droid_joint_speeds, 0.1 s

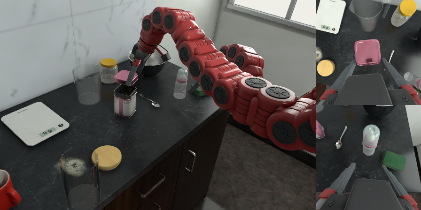R joints 13 9 -30 30 -57 -35 -33, 643 -204 90, 50 -3 -87, -6 -100 1, 80. L joints -8 29 -5 8 -12 -34 32, 781 53 182, 30 10 -95, 33 -94 0, 78. Torso joints 674. Camera 127 736 735, 50 -64 -58, -75 -65 8

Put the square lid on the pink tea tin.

[0.00, 0.00, 0.00, 0.00, 0.00, 0.00, 0.00, 0.00, -0.02, 0.01, 0.03, -0.11, 0.03, 0.14, 0.05, 0.14, 0.000]
